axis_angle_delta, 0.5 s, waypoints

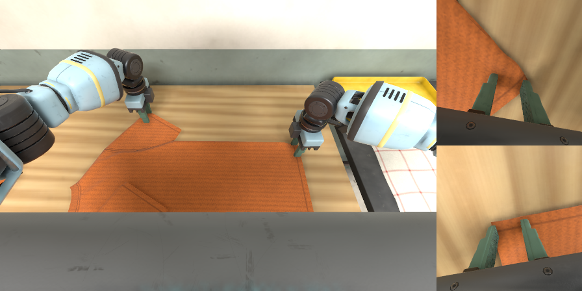R 492 -252 17, 0 -1 -100, -100 -1 0, 34. L 631 254 18, 0 1 -100, 100 0 0, 34. Base. Head 0 57. Camera 145 0 570, 54 0 -84, 0 -100 0

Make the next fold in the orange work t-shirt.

right position: 0.0 0.0 -0.4
left position: 0.0 0.0 -0.4
